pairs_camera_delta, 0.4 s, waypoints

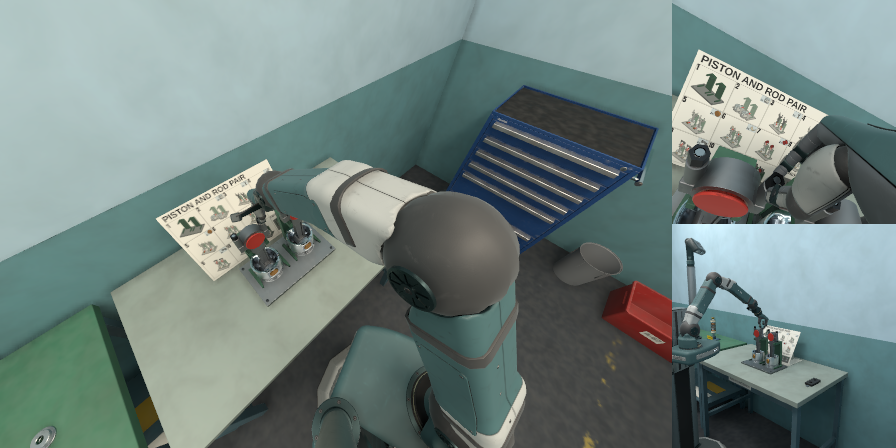R -225 -16 663, -17 64 75, -47 -72 51, 3, tips 13 33 124, 16 58 125, 7 45 63. Base. Head 26 55. Camera 842, 0 -57 -82

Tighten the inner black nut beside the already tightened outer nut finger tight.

position x=+2 y=+0 z=+1 rotation rx=-3.5 ry=-0.9 rz=+14.4 grip=-3 thumb thumb_x=+9 thumb_y=+37 thumb_z=-18 index index_x=+6 index_y=-34 index_z=-19 middle middle_x=+0 middle_y=+0 middle_z=+0 | base forward=+0 left=+0 turn_left=+0.0 | head pan=+0.5 tilt=+0.0
